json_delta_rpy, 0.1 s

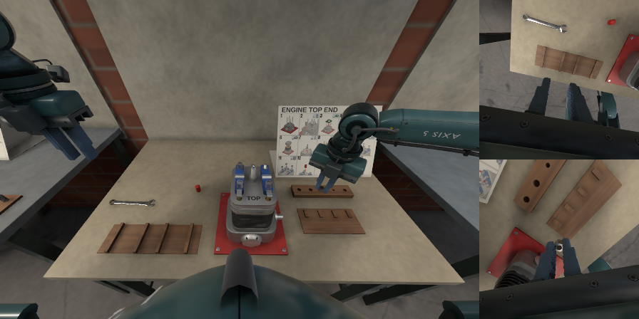R 409 -241 163, 1 -1 -100, -62 -78 0, 12. L 375 332 316, -1 0 -100, 0 -100 0, 29. Base. Head 0 41. Camera 114 0 527, 75 0 -66, 0 -100 0

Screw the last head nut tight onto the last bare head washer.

{"right": {"position": {"x": 1.6, "y": 13.9, "z": 10.7}, "rotation": {"roll": 0.0, "pitch": 0.0, "yaw": 9.0}, "grip": 0.00}}
